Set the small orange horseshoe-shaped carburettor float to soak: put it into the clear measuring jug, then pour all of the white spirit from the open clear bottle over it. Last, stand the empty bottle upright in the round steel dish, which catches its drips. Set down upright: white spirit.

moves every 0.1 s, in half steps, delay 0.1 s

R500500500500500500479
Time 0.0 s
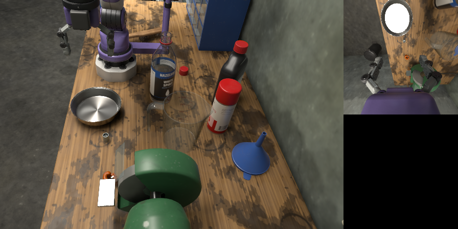C547 R463590376500600500599500510082

R502508492500502500500
R507522477498508501500
R512542459497514499500
R514562444496518500500
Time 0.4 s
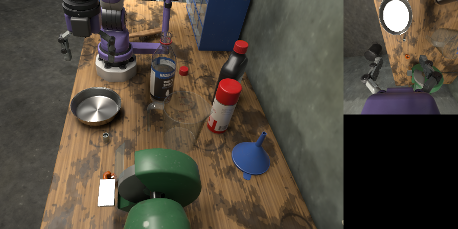C547 R464594373500600500600500506082

R518574434493522500500
R520578431492524498500
R521578432492524498500
R521580432491524501500
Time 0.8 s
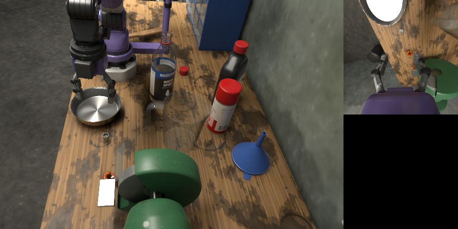C547 R468610358500600496599500489061

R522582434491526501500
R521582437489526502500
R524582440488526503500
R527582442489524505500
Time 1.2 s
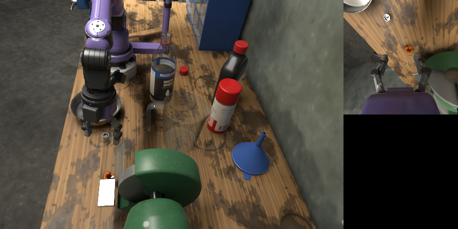C547 R473628344497599490595500470061

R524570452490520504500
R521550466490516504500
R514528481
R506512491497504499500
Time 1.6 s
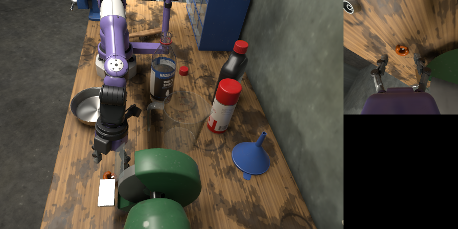C547 R478642335492599485590501457061

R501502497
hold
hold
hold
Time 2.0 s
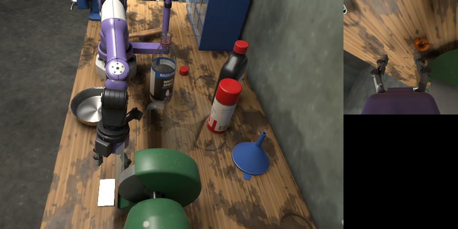C547 R478642335492599485590500456061

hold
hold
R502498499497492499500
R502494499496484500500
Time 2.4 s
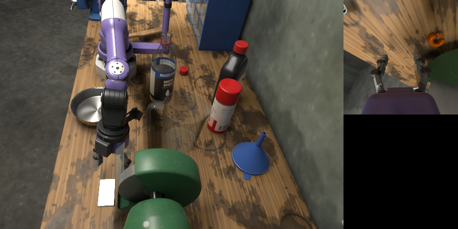C547 R478642335493598484590500457061

R504492500496476500500
R507490500493468500500
R512492500490464499500
R519494500490464499500
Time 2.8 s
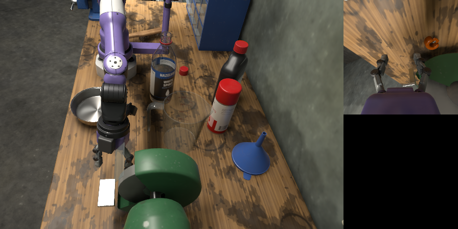C547 R480640335497597478597498476061

R526496500491464501500
R531498500491464501500
R537500498491464501500
R544504498490464499500
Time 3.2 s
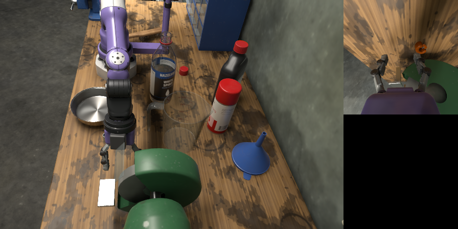C547 R486640335503596471600498504061

R550514497491466501500
R555524493489470502500
R537536488493482500500
R516546485
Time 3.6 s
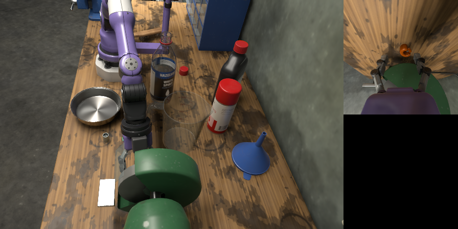C547 R497644334510593466596500528061

R505538485500498500500
R502524492500500500500
hold
R499502498
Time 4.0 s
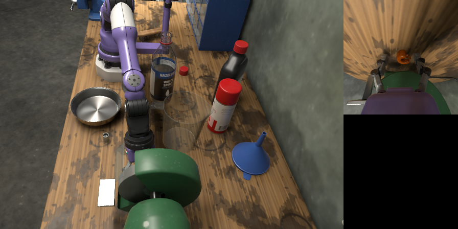C547 R498651331511593466596500530061

hold
R500500500500500500469
hold
hold
hold
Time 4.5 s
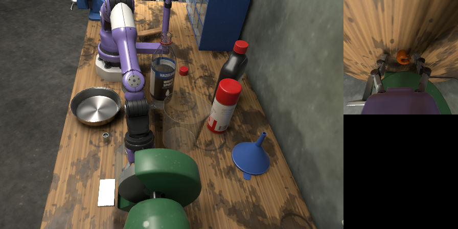C547 R498651331511593466596500529061

hold
hold
hold
hold
R497484507500500500495
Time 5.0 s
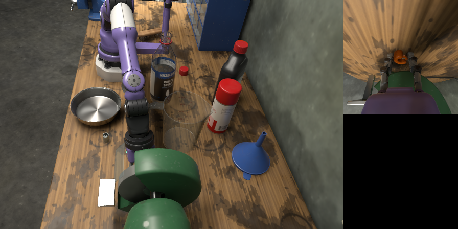C547 R498651331511593466596500529034

R495464515
R488436519502496503500
R482418523504492507500
R490408530508488509500
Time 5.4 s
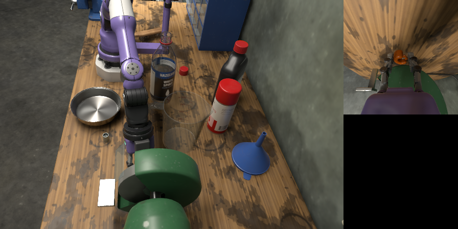C547 R497643334510593466595501531034

R507406533513486509500
R521406537513484506500
R530410540513482506500
R537418547513482506500
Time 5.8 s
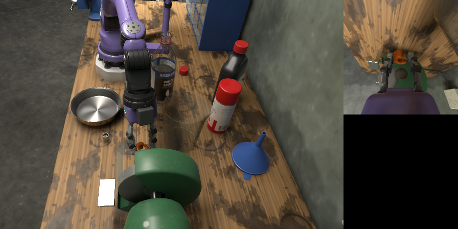C547 R497622341508596474591503540033

R546428554515480505500
R557444563516478506500
R564464571519480507500
R568490573520480509500
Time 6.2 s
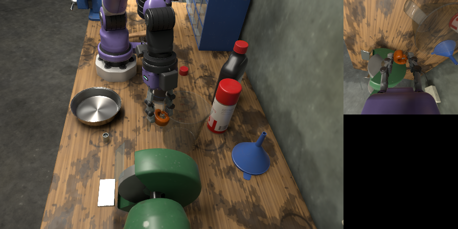C547 R507607353506599485584503554033

R565510568518480510500
R552518552514484508500
R536518534510490505500
R518512517
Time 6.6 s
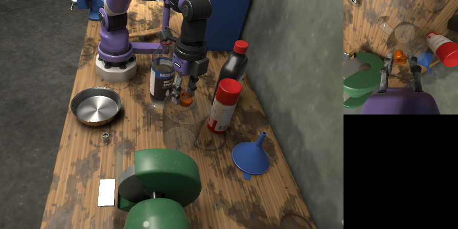C547 R520607367501600497576501565033

R506504506
hold
hold
R498520501503500501500
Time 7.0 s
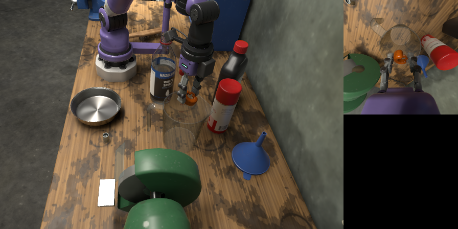C547 R522608369500600500575500566033

R498542501504500502500
R497566502505500504500
R496586505506498506500
R496598505507500507500
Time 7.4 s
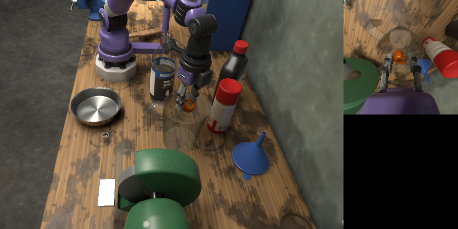C547 R522617370498600502575500566033

R496600505507500507500
R497588502506500506500
R497570502505500504500
R497550502504500502500
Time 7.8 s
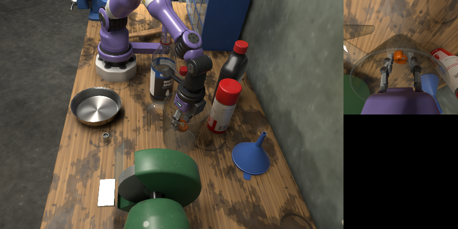C547 R521639370492599508575500567033

R498534501
R500524500501500502500
R501514502501500502518
R501508502
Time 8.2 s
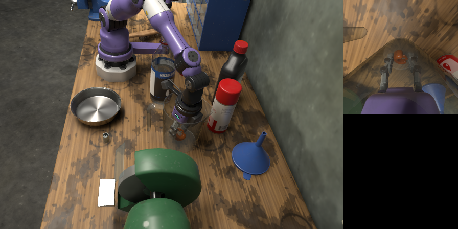C547 R521647371491599510575500567034

hold
R500506500
hold
hold
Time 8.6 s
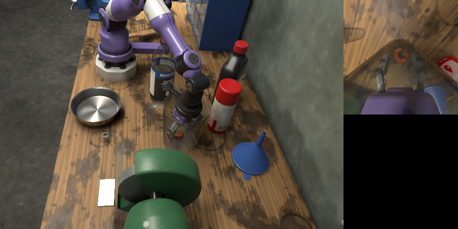C547 R521649371490599510575500567052

hold
hold
R502478499499500498500
R502454499496500498500
R502428496494500494500
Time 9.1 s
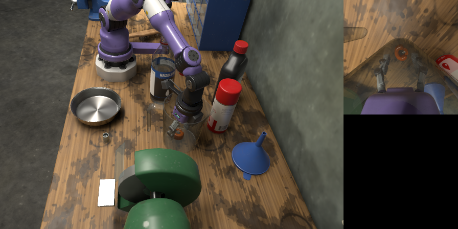C547 R521645371491599510575500567052

R504408495493500493500
R504396495493500493500
R504394495493500493500
R502394496491500494500
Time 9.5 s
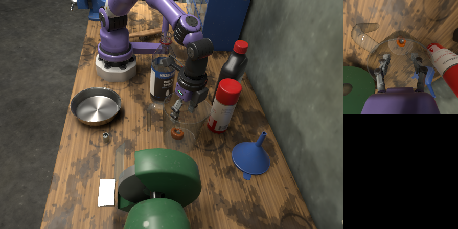C547 R522624370497600504575500567052

R501402497491496494530
R491438501487486491500
R476478503483478487500
R468502509485472484500
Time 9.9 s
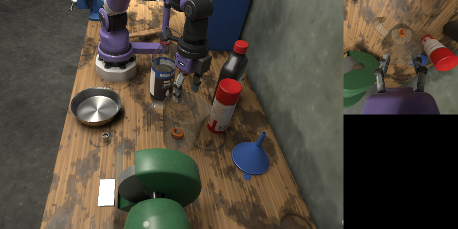C547 R520607370504600495570501572053

R463510512489470483500
R462508515492470484500
R462506519495470482500
R463504521497470481500
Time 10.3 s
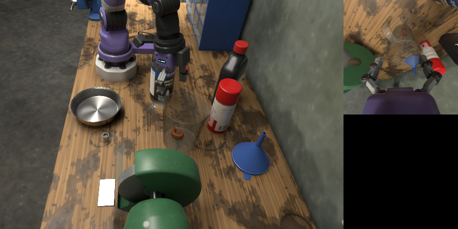C547 R512609372519597489552499586082

R463502524499470479500
R462502526498470478500
R463504528498470478500
R464506530499470479500
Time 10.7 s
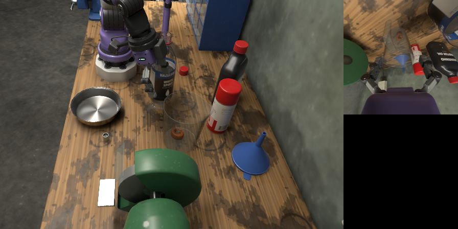C547 R504610378538592493530495595082

R464506532499470479500
R468508535499470477500
R470512535501472476500
R474516538502472477500
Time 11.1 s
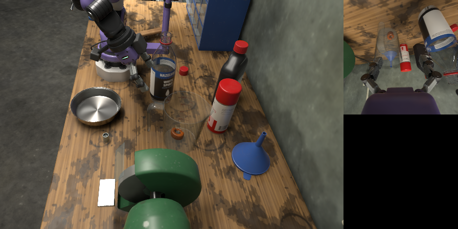C547 R496611385555584502506493600082

R478518540502472477500
R484520541502472477500
R491524541501472476500
R499524543503472475500
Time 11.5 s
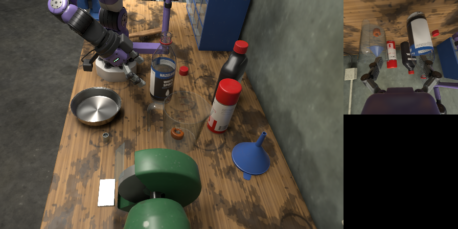C547 R492615394567572516484493599082

R506522546503472475500
R513522546503474475500
R518518543504476476500
R517512534503482482500
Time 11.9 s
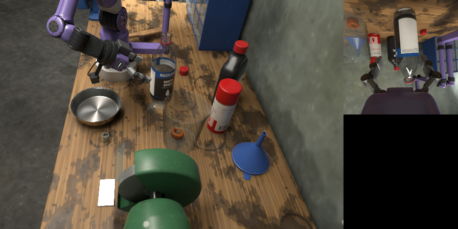C547 R494620404576557531464497593082

R513508525501488487500
R509504514500494493500
hold
hold
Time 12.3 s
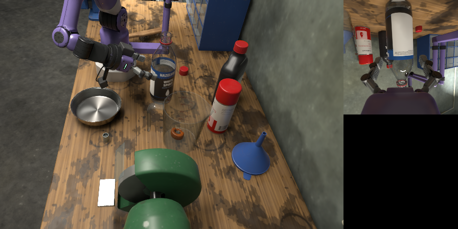C547 R497621409578550538457500590082

hold
R516510506
R533520515
R542528521
R543528523
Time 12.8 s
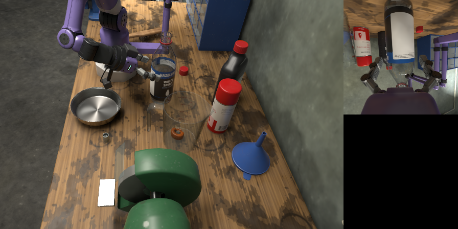C547 R500623411578550538457500590082

R535522518
R521516510
R510508505
hold
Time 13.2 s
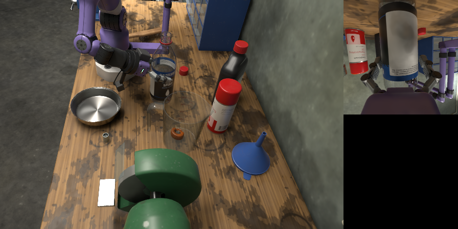C547 R508628414578550538456500590082

hold
R499500498500500500481
hold
hold
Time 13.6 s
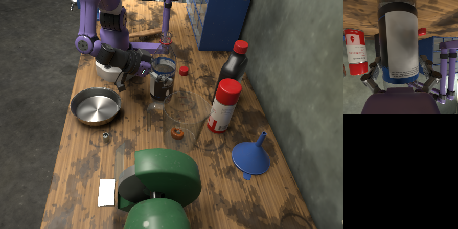C547 R508629415578550538457500590082

hold
hold
hold
hold
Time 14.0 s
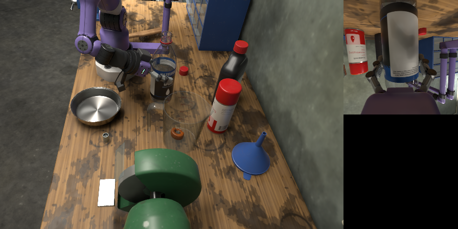C547 R508628414578550538457500590069

R501502502
hold
R501502502501500502492
hold
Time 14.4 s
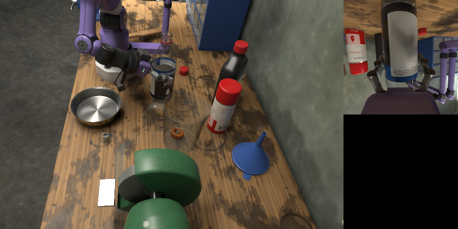C547 R508628414578550537457500590069

hold
hold
hold
hold
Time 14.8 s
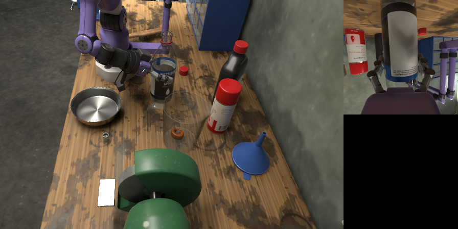C547 R508628414578550537457500590069

hold
R502488503
R501472502500500500500
R491458486495504503500
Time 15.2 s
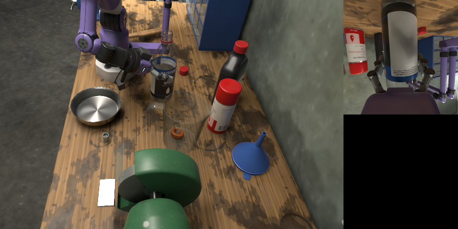C547 R508627415578550538457499590068

R476450470490512506500
R464454454483518511500
R455464441478520514500
R453472437479522516500
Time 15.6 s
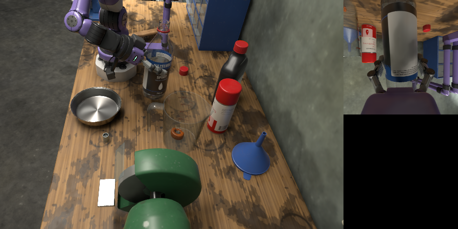C547 R502617407577559524466506594068

R452476436479524516500
R451478434477524517500
R452482431476524518500
R457486428477524517500
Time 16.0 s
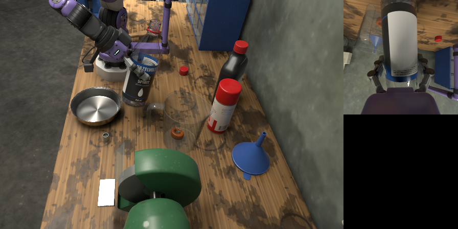C547 R492612393571571500481518596068

R463488424477524517500
R471490417475524516500
R480494413475524516500
R494500412475524516500
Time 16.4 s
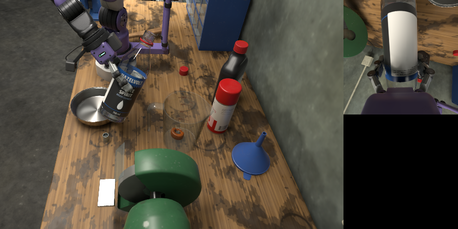C547 R485610376559577476495533594068

R505506411474522514500
R518514417474522514500
R527522426475520516500
R531526437475518516500
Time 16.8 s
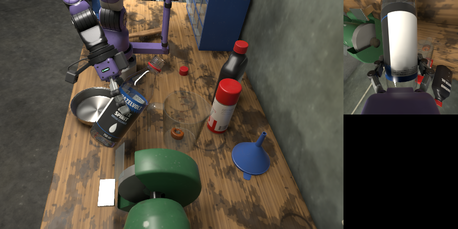C547 R487613357545576453505550587068

R532526449475516516500
R521518470474512519500
R506506487477508519500
R498498497482504516500
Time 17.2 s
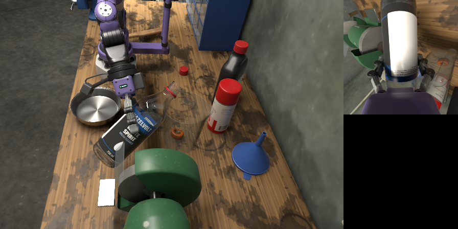C547 R493619348530571436506566575068

R496496500489500512500
R498496501494500506500
R500498500
R500498500498500501500
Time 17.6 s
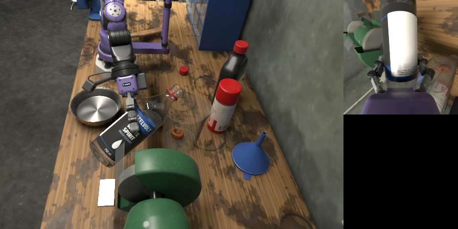C547 R492618348525568431503571571068

hold
R500498500497500502500
R499498498494502506500
R499498498490502511500
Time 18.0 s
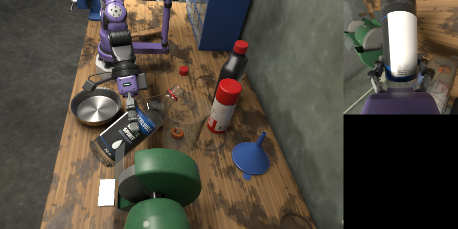C547 R492618348524567430502572569068

R502496499484502515500
R500492500480502520500
R499488498481502519500
R496490498484502515500
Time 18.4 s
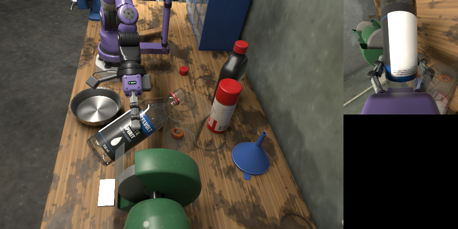C547 R492618348515560422494580560068

R494492499488502510500
R497492499491502508500
R497490499492502510500
R496490498492502510500
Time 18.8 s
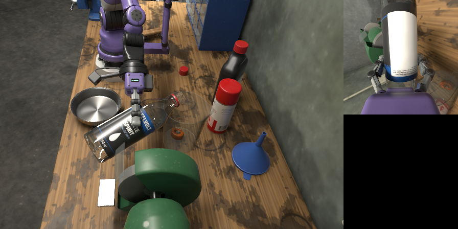C547 R492616347509554416488584553068

R496490498491500508500
R497492499491500508500
R498492501492502510500
R498492501494502509500
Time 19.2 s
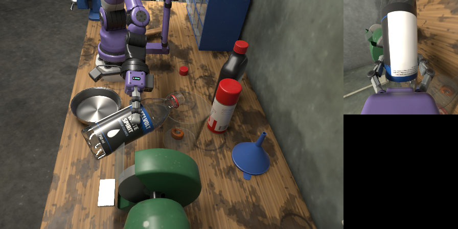C547 R491614347505549413483586548068

R497492499494500506500
R498494501494500506500
R500494500494500506500
R500494500494500506500
